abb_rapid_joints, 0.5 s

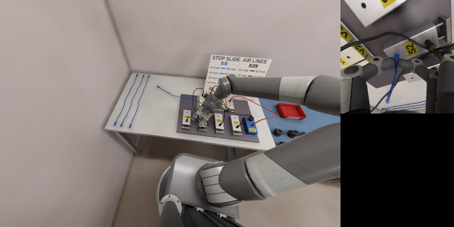R joints 67 38 79 129 -55 53 -130, 476 39 898, 6 17 -98, -90 44 2, 5, tips 0 -16 159, 30 103 173, 0 12 160, -30 94 176. Torso joints 690. Base. Head 13 57. Camera 8 172 1546, 53 12 -84, 22 -98 0
MoveAbsJ [67.2,37.8,79.2,128.6,-55.1,52.9,-130.5], vmax, fine, tool0;
g_MoveTo 4.5;
Set_thumb [0.0,-16.2,159.1];
Set_index [30.3,103.1,173.3];
Set_middle [0.0,11.7,160.5];
Set_ring [-30.3,94.2,176.5];
Set_torso [690.2];
Set_base [0.0,0.0,0.0];
Set_head [12.6,57.1];

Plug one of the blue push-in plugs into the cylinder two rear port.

MoveAbsJ [66.1,38.3,77.8,128.7,-55.8,52.2,-130.0], vmax, fine, tool0;
g_MoveTo 0.0;
Set_thumb [0.0,2.7,145.7];
Set_index [30.3,107.1,171.0];
Set_middle [0.0,-17.0,139.8];
Set_ring [-30.3,95.0,176.6];
